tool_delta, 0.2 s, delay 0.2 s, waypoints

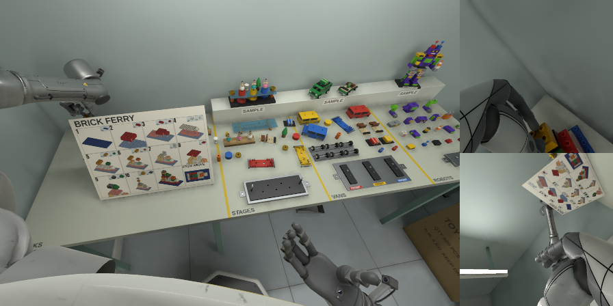R 165 364 72, -26 -95 18, -75 31 59, 104, tips 9 -10 133, 25 112 135, 7 113 135, -11 113 131. L -587 569 626, -1 100 0, 99 1 -11, 6, tips 17 -36 122, 18 -67 124, 7 -49 67, -11 -46 61. Base. Camera 698, 0 80 61, 100 0 0

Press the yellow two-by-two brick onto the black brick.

R500500500500499500500t500500500i500500500m500500500r500500500 L500500506500500501494t500495498i501507497m500501501r500500501 B500501500
